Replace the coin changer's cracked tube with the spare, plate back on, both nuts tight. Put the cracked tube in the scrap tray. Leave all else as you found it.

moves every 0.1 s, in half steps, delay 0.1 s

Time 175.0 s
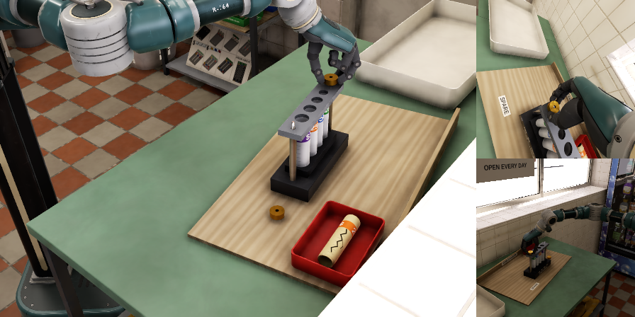C538 R537641499500600500600500498020t514528624i524562625m506565625r490542557l478542551e442594457

R500498500498618499500
R500496500498622499500e562496581
R500496500498622499500
R500496500497620501500t502514496i499495499m499495498e562498610
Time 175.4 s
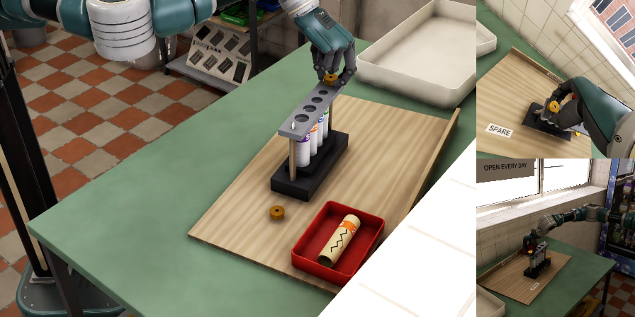C538 R538641498500600501575500434020t514528624i524562625m507564625r490543556l478542551e450593467

R497498501497604501500t501505499i500498500m500498499
R494496501497578501500t501500500i500501500m500501500
R493498503500524500500t501499500i500501500
R493498503502472501500t501499500i500502500m500501500
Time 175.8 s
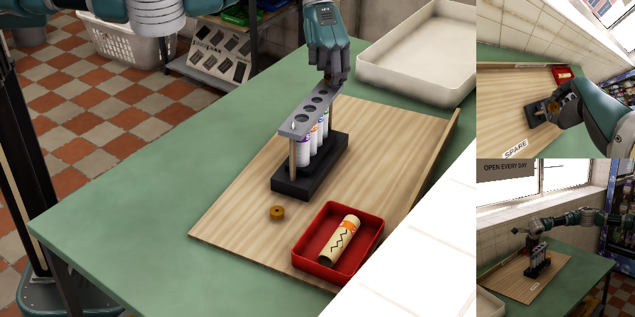C538 R538641498501600500515499401022t514527624i524562625m507566625r490543556l478542551e459594485

R493500500501424503500t500498500i500502500m500502500e467496423
R494500501501396503500t500495500i500506500m500504500r500499501l500500501
R493500503502382501500t500496500r500498504l501498503e443498401
R495500504502378501500t500498500i500504500r500499503l501497504
